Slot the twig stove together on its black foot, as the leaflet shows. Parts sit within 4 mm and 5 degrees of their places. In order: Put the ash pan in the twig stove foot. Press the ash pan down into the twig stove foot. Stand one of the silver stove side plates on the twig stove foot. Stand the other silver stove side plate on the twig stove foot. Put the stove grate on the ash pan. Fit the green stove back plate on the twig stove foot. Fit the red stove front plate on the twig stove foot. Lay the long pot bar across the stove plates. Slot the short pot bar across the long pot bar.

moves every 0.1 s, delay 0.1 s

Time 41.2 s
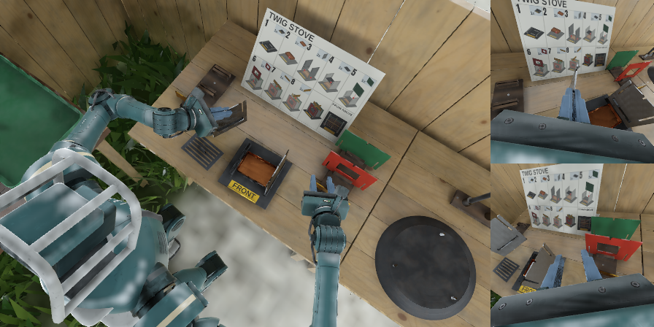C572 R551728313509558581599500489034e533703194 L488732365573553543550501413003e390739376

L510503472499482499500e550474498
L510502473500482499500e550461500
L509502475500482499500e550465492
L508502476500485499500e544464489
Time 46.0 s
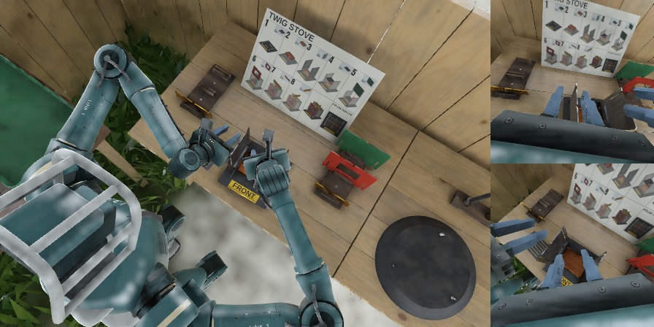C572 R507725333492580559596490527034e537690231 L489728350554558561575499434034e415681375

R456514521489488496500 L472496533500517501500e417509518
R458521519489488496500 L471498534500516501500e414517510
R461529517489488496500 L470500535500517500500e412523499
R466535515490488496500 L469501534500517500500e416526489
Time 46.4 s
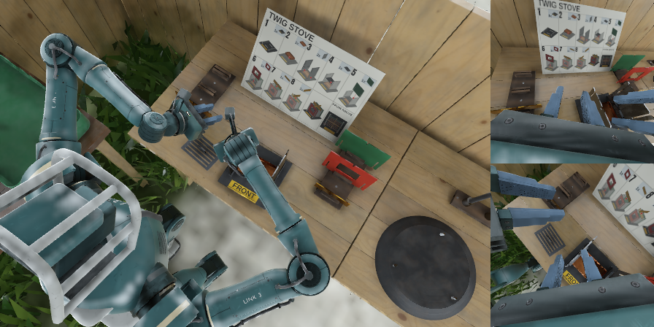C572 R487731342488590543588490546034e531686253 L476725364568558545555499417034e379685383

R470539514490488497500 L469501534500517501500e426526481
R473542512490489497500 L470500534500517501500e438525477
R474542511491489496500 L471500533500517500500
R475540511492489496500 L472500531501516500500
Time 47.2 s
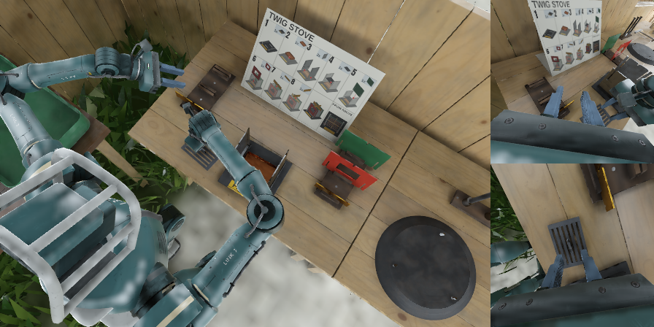C572 R463763352489599512567499574034e510699283 L451725391582556510513499401034e334702367

R497506502499498500500 L496500504
hold
hold
hold
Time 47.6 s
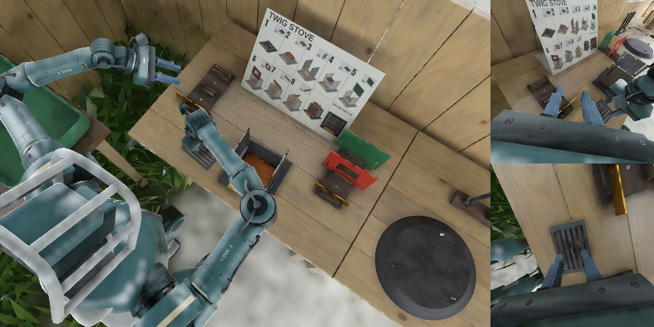C572 R461767353490599509565500576034e507701286 L449725393582557507508500400034e333703366

hold
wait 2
R500509499
R500518499
R500522499
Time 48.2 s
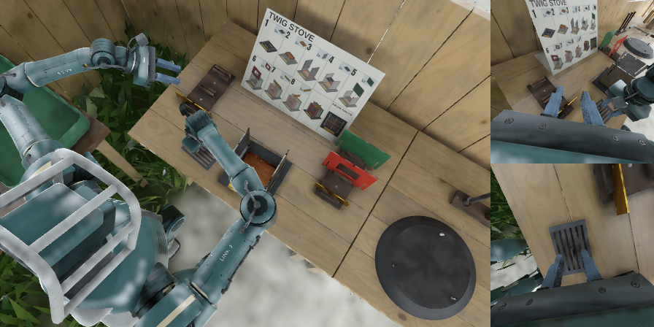C572 R461770352490599509565500576034e507702286 L449725393582557507508500400034e333703367

R499522499
R499519499
R500514500501501500500
hold
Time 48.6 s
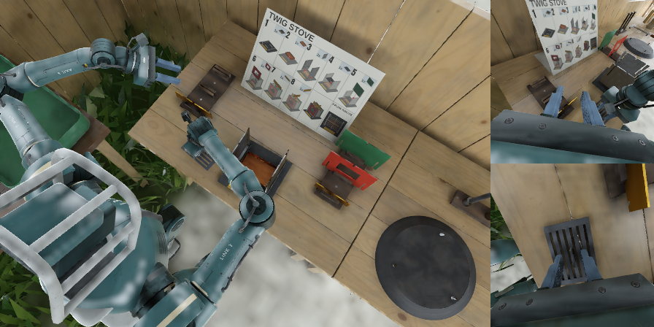C572 R461778352490599509565500576034e507707286 L449725393582557507508500400034e333703367

R500502500500500500500
hold
R500500500500500500466
hold
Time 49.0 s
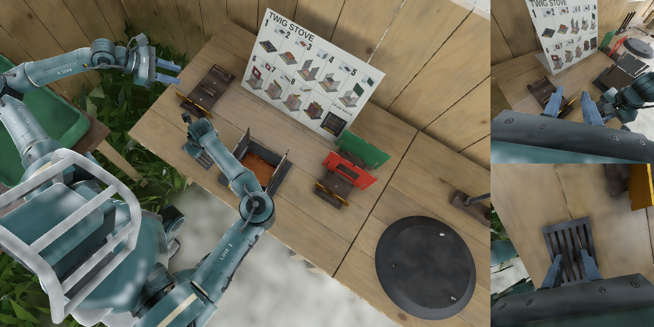C572 R461780352490599510565499576034e507708286 L449725393582557507508500400034e333703367

hold
hold
hold
hold
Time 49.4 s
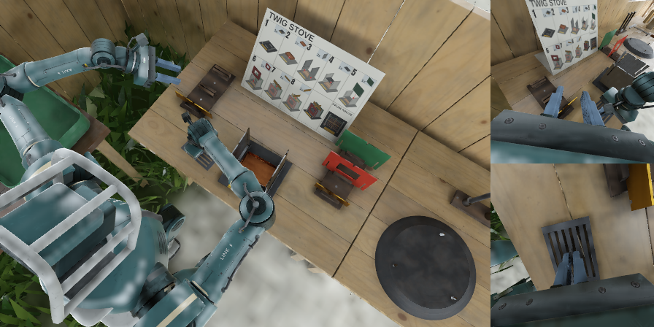C572 R461779352490599510565499576004e507708286 L449725393582557507508500400034e333703367

hold
hold
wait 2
R500489500
R500477500500499499500
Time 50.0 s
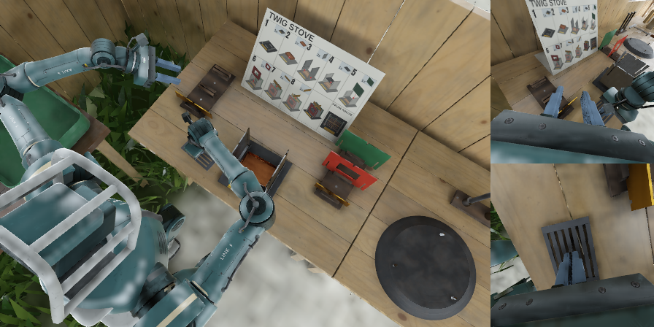C572 R461779352490599509565500576004e507708286 L449725393582557507508500400034e333703367

R501463497498497498500
R502453494497496496500
R502448493496495495500
R503448492495493494500
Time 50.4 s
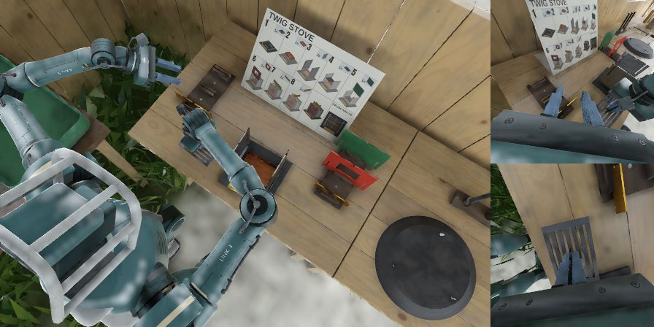C572 R462762351494600506562499579004e507699286 L449725393582557507508500400034e333703367

R503449492495493493500
R502450492495494494500
R502455493496494495500
R502463494497495495500
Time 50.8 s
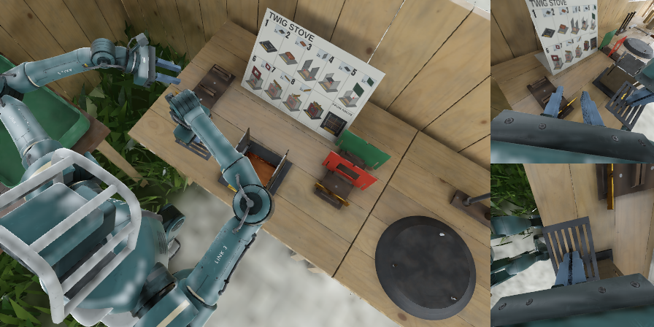C572 R463740347503600499553499585003e504686286 L449725393582557507508500400034e333703367

R502473496497497496500
R501482498498498498500
R501491499
hold
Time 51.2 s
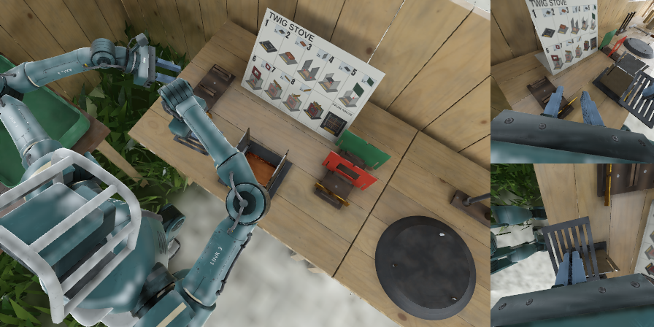C572 R464729346508600496549500587003e501679286 L449725393582557507508500400034e333703367

hold
hold
B501498500
B505494499
B510487499
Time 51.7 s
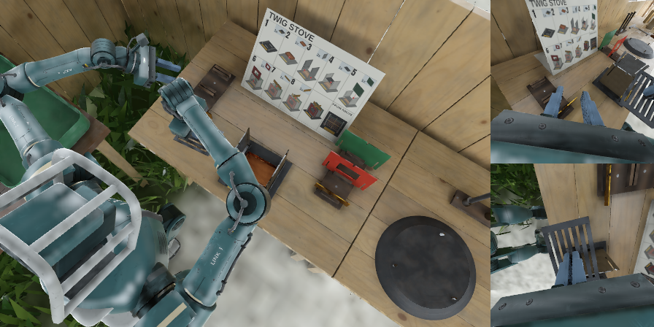C572 R464729346508600496549500587003e501679285 L449725393582556507508500400034e334703366

B514480498
B518475497
B521471497
B523468497
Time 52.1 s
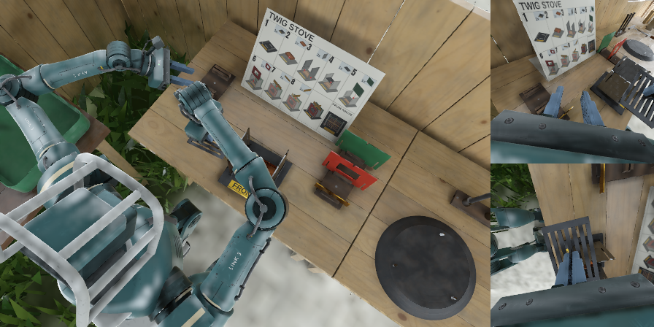C572 R474729343508600496550500587003e511679283 L459725391582557506507500400034e344703365

B524467497
B524467497
B522469497
B520472497
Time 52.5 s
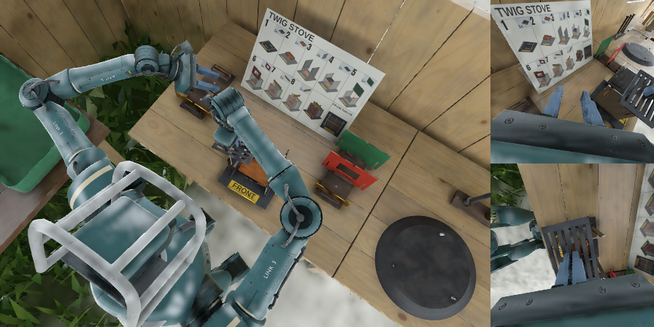C572 R495729339508600496551500586003e529679279 L481725387582557505506500400034e362703362

B517476497
B513482498
B508488499
B504495500
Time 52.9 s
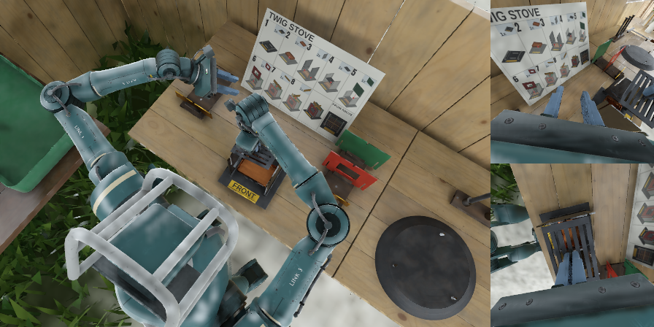C572 R507729336508600496551500586003e542679275 L494725384582557505505500400034e376703360

hold
hold
hold
hold
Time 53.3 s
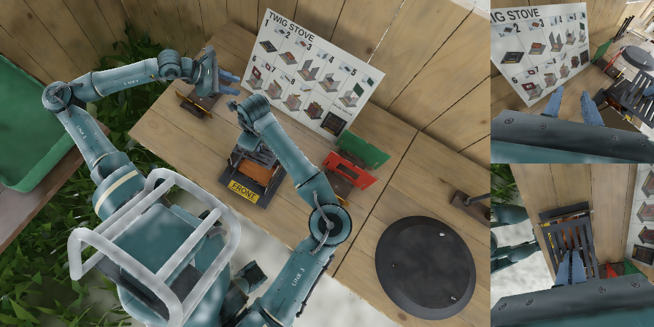C572 R508729336508600496551500586003e544679275 L494725384582557505506500400034e378703360

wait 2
R501503500
R503506499
R503506499
R502505500
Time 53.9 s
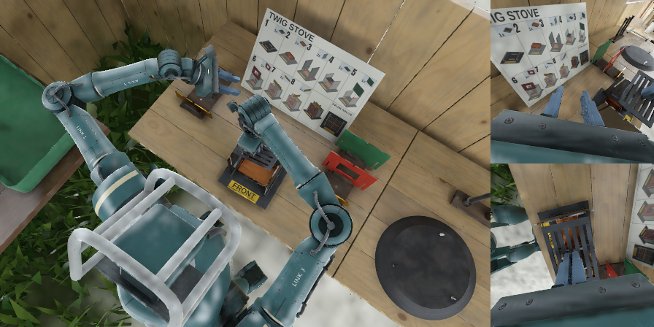C572 R508731336508600496551500586003e544679274 L494725384582557505506500400034e378703360

R501503500
hold
hold
hold
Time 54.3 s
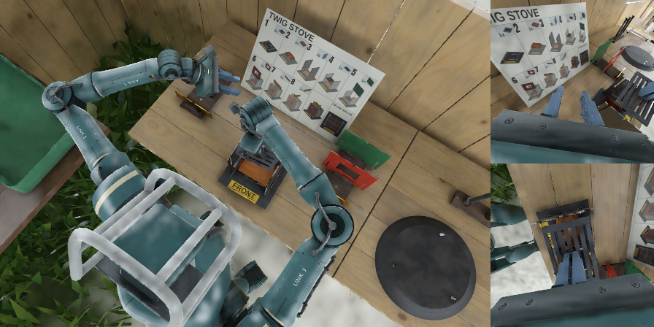C572 R509732335508600496551500586003e545680274 L494725384582557505506500400034e378703360

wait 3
R499507500
R499516500499499500500
R500523500
R500527500
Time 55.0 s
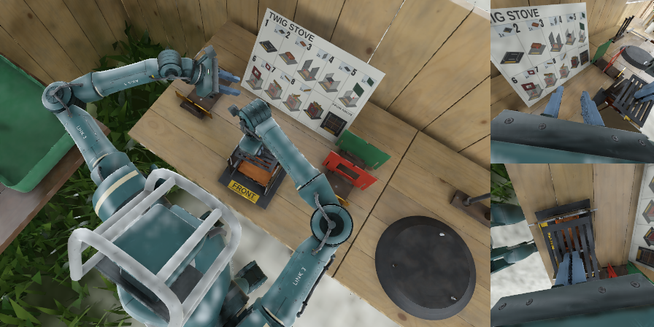C572 R509737336508600495550501586003e545682275 L494725384582557505506500400034e378703360

R500528499502500502500
R500527499505500504500
R501526499507500506500
R501525499508500507500
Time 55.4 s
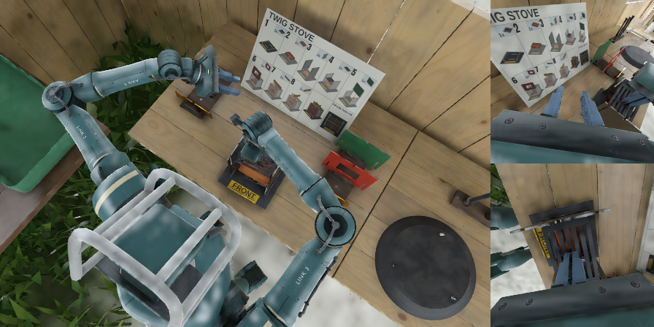C572 R509750335504600500550498586003e549688274 L494725384582557505505500400034e378703360

R501523499508500507500
R501521499507500507500
R501517499505500505500
R501513499503500502500
